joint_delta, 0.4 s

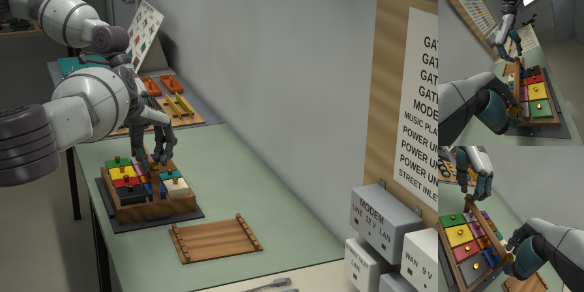R joints 147 55 -111 123 76 -55 45, 674 -135 1026, 1 -2 -100, 88 48 0, 28, tips 22 34 153, 34 82 155, 9 82 155. L joints 154 51 -124 112 120 -42 -21, 676 128 1024, -1 0 -100, -39 92 1, 28, tips 22 -34 153, 34 -82 155, 9 -82 154. Torso joints 376. Base. Camera 364 -1605 1708, 29 87 -40, 95 -32 -2

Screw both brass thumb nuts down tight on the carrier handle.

R460514534430730561078501t500500500m500499500 L595476401579235566978499t501500500i500501500m500500500 B500500500
